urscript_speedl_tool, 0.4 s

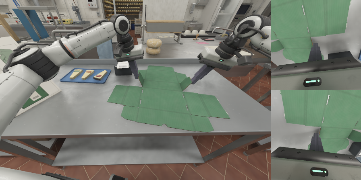R 312 287 398, -20 96 22, -96 -23 16, 0. L 8 286 450, 26 96 14, -96 23 18, 0. Base. Head 13 41. Camera 1170, 0 66 75, 100 0 0

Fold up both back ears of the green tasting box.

speedl(in_tool([-0.001, 0.090, 0.006, -0.10, 0.18, -0.03]), a=5) # right
rq_move(255) # right
speedl(in_tool([-0.002, -0.091, 0.005, 0.09, 0.17, 0.02]), a=5) # left
rq_move(255) # left
set_base([0.000, 0.000, 0.000])
set_head([0.00, 0.00])
